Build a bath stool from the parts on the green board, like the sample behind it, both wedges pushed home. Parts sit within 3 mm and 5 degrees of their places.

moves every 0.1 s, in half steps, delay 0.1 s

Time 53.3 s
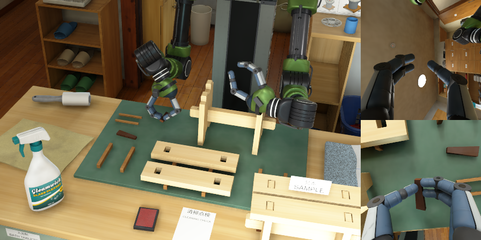C536 R488750599490592461403500524000t500496624i512503625m488504626e501748691 L546688573438445556435576502026t500522646i512479646m488479646e606730624

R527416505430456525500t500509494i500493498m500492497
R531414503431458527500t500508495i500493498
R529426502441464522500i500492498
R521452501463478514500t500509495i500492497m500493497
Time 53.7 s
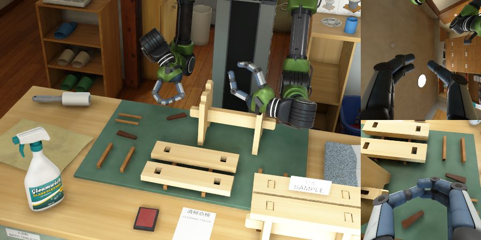C536 R493735599493568427400490501000t500498624i512502626m488502626e505750702 L546688573438445556435576502026t500522646i512479646m488479646e606730624

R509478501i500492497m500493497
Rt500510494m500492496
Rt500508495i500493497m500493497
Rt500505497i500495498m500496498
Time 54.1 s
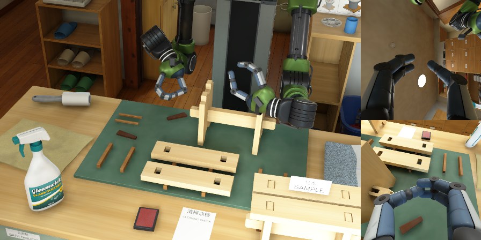C536 R494732598495562422401488497000t500498625i512501627m488502628e506750703 L546688573438445556435576502026t500522646i512479646m488479646e606730624

R501500506504504498500t500501498i500499499m500499499
R500504507506508494500t500490502i500510502m500510502
R500510514514518490500t500481503i500514502m500514502
R499516521522530483500t500480504i500519503m500519503 L500498504
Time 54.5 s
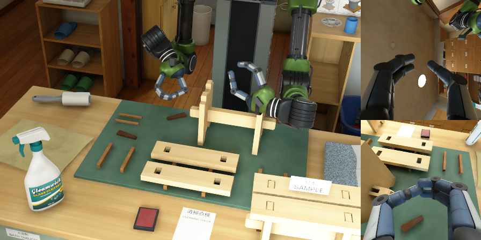C536 R494733599493565424400491501003t500489627i512508629m488509629e506750703 L546688573438445556435576502026t500522646i512479646m488479646e606730624

R497524527531542477500i500515502
R496530533537550471500t500494501i500509501 L500498504498502499500
R498534537540556466500m500503500 L500498504
R499536539541560464500i500501500 L498498503
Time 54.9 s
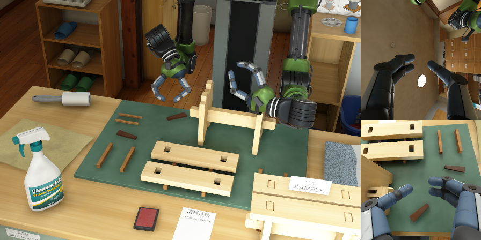C536 R493738605486580442404503527029t500476629i512523631m488522631e506750704 L546688574438445557435576502026t500522646i512479646m488479646e606730623

R499538539541562464500 L497498505497500501500
R502542539543562466500t500501500i500499500
R504544538545560467500
R508546536544560468500 L500498504498502499500
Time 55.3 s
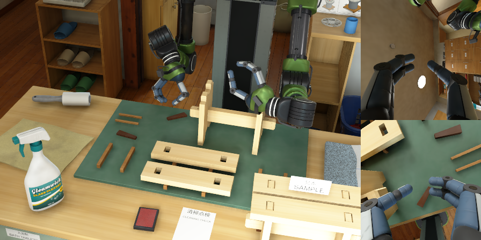C536 R493746612488594469421510561029t500476629i512522631m488522631e506750703 L546688574439446557435576501026t500522646i512479646m488479646e605730623

R509544534541556472500 L500498504
R511542531538550477500 L499498506
R510532525530540483500
R510524518522528488500
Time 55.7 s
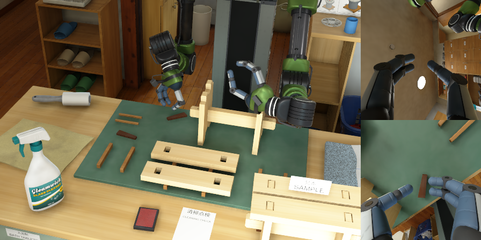C536 R495753617497600494445503583028t500477629i512522631m488522631e506750701 L546688575439447558435576502026t500522646i512479646m488479646e605730623

R507514511513516494500
R503506507507508497500
hold
hold
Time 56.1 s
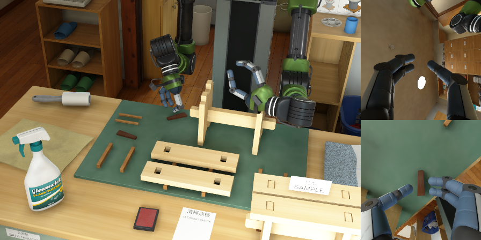C536 R496755619499600501451499587028t500477629i512522631m488522631e506750701 L546688575439447558435576502026t500522646i512479646m488479646e605730623

R499510502
R499524502
R501540503502500501500
R501546503
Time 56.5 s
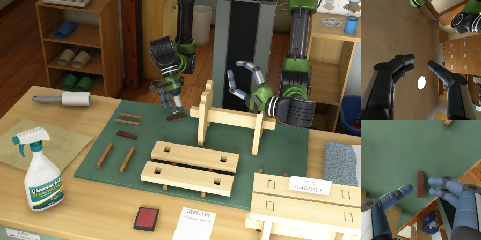C536 R495758619499600501451499587028t500477629i512522631m488522631e507750703 L546688575439447558435576502026t500522646i512479646m488479646e605730623

R502542501
R500534500500500500500
R499522502
R499512502
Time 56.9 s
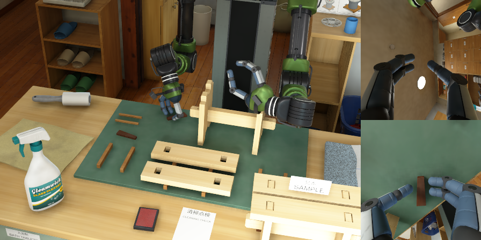C536 R496765618499600502451498587028t500477629i512522631m488522631e507750706 L546688575439447558435576502026t500522646i512479646m488479646e605730623

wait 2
R502500501
Rt500505500i500495500m500495500
hold
Ri500495500m500495500
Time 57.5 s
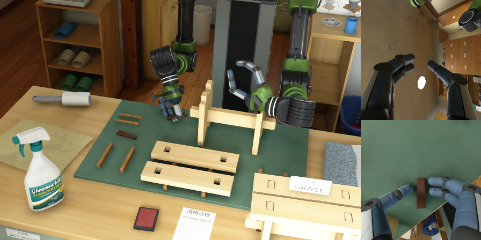C536 R496766618499600501451498587024t500479629i512520631m488520631e508750707 L546688575439447558435576502026t500522646i512479646m488479646e605730623

Rt500505501i500495500m500495500
Ri500495500m500495500
Rt500505500i500495500m500495500
Rt500505500i500495500m500495500
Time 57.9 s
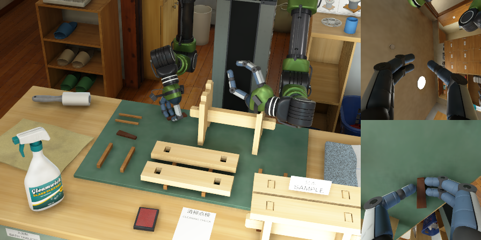C536 R496765618499600501451498587014t500484630i512514631m488515631e508750707 L546688575439447558435576502026t500522646i512479646m488479646e605730623

Rt500501499i500499499m500499499
Rt500507496i500495497m500495497 L499498502
Rt500514491i500490494m500490494
Rt500518487i500487492m500487492
Rt500516489
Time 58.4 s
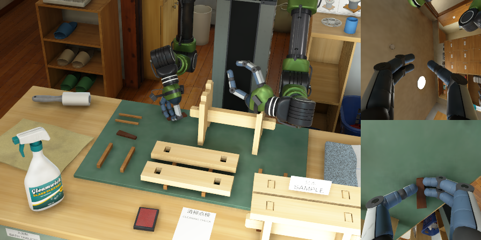C536 R496765618499600501451498587007t500488627i512512630m488513630e508750707 L545688575439447558435576502026t500522646i512479646m488479646e605730623

Rt500513492i500487492m500486492
Ri500486492
hold
hold
R501498503
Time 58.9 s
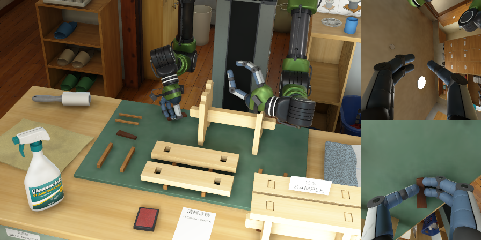C536 R496765618499600501451498587007t500489627i512512630m488513630e508750707 L545688575439447558435576502026t500522646i512479646m488479646e605730623

R501494503
R499488502497498501500
R498478499492494502500
R499464494481486507500
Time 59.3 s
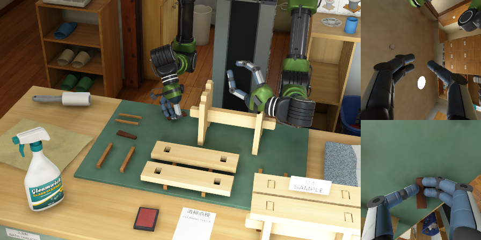C536 R495764618499600500450499587006t500488628i512511630m488512630e507750706 L545688574439447558435576502026t500522646i512479646m488479646e605730623

R498454492470478510500
R499444487457468516500
R498436485445460520500
R500428481439454526500
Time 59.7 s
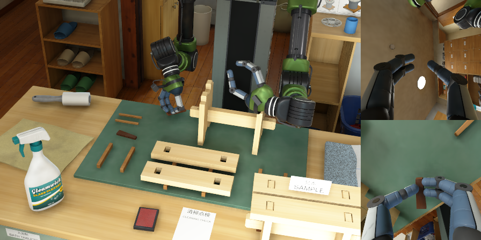C536 R495755615493597477436513576006t500488628i512510630m488512630e509750711 L545688575439447558435576502026t500522646i512479646m488479646e605730623

R503424481435452528500
R508422479435452532500
R511422479435454535500
R514422478434456537500
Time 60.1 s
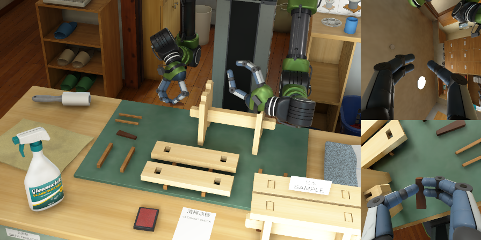C536 R496742611489580441415523547006t500487628i512510630m488511630e512750720 L545688575439447558435576502026t500522646i512479646m488479646e605730623

R517422477436456538500
R519422477435458540500
R522422476434458541500
R525424475434462541500
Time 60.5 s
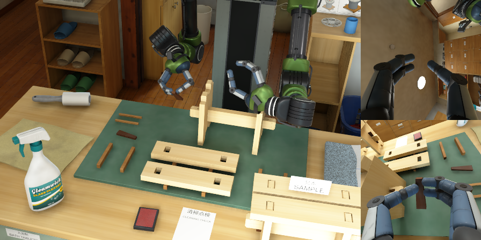C536 R499728606493549413403515517006t500487628i512510630m488511630e515749725 L545688575439447558435576502026t500522646i512479646m488479646e605730623

R528424475433462543500
R529426476433466543500
R530426474432466545500
R534430476430468544500
